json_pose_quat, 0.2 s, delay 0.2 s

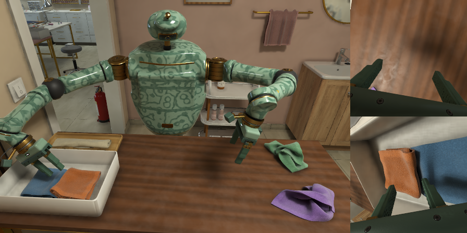R 560 -380 88, 0 54 -84, 1 -84 -54, 52. L 498 280 161, 0 -26 -97, -100 -1 0, 100. Base. Camera 1153 99 686, -86 -5 -51, -6 100 0
{"right": {"position": [0.560, -0.380, 0.088], "rotation": [0.283, -0.959, -0.002, -0.001], "gripper": 0.052}, "left": {"position": [0.498, 0.280, 0.161], "rotation": [0.092, 0.704, -0.698, 0.092], "gripper": 0.100}, "base": [0.000, 0.000, 0.000]}

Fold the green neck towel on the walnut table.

{"right": {"position": [0.551, -0.361, 0.134], "rotation": [0.172, -0.985, 0.000, 0.005], "gripper": 0.064}}
